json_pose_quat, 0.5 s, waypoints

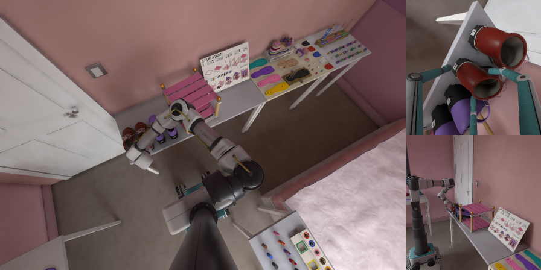R 514 180 83, 61 1 -79, 79 1 61, 98, tips 0 -67 200, 43 24 199, -43 25 199. Base. Camera 34 -27 1166, 32 -16 -93, -44 -90 0
{"arm": {"position": [0.514, 0.180, 0.083], "rotation": [0.227, 0.666, 0.672, 0.231], "gripper": 0.098, "thumb": [0.000, -0.067, 0.200], "index": [0.043, 0.024, 0.199], "middle": [-0.043, 0.025, 0.199]}, "base": [0.000, 0.000, 0.000]}

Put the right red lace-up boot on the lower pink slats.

{"arm": {"position": [0.532, 0.181, 0.061], "rotation": [0.227, 0.665, 0.672, 0.233], "index": [0.043, 0.025, 0.199]}}
